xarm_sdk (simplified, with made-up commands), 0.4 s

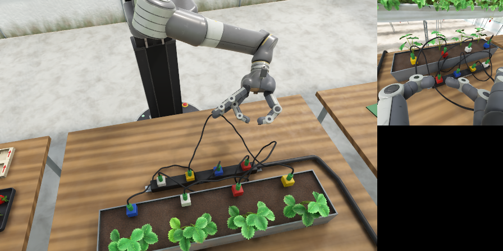R 664 187 1003, 77 -44 -47, -50 -87 0, 22, tips 0 -24 158, 30 125 157, 0 22 160, -30 129 153. Base. Camera 1091 -137 1621, -61 15 -78, 30 95 -5
arm.set_servo_cartesian([663.8, 186.7, 1002.9, -179.8, -62.1, -30.0])
arm.set_gripper_position(122)
arm.move_thumb(0.0, -23.6, 157.5)
arm.move_index(30.3, 124.7, 157.0)
arm.move_middle(0.0, 21.6, 159.9)
arm.move_ring(-30.3, 128.9, 152.8)
base.move(0.0, 0.0, 0.0)

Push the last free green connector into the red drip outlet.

arm.set_servo_cartesian([663.5, 186.8, 1002.9, -179.9, -62.0, -30.1])
arm.set_gripper_position(121)
arm.move_thumb(0.0, -24.3, 157.6)
arm.move_index(30.3, 124.5, 157.6)
arm.move_middle(0.0, 21.9, 159.9)
arm.move_ring(-30.3, 135.8, 142.3)
base.move(-0.2, 0.0, 0.0)
